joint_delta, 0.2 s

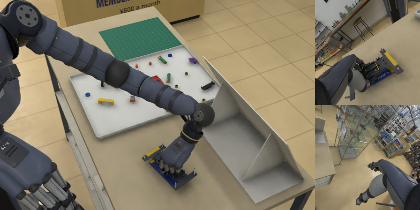R joints 112 52 -75 118 84 -97 65, 470 -190 468, 0 0 -100, 100 0 0, 96, tips 15 -12 123, 21 106 124, 4 106 125, -13 107 122, -28 104 102. L joints 41 28 -32 58 76 -98 -105, 528 244 24, 1 0 -100, 44 90 0, 12, tips 16 -28 123, 16 -66 124, 6 -45 63, -10 -43 56, -22 -42 51. Torso joints 734. Base. Camera 789 -418 1010, -30 65 -70, 91 42 0

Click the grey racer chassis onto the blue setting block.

R501500501500501499500500t500500500 L497507504524503489518488t500501500i500501500m500500500r500500500l500500500
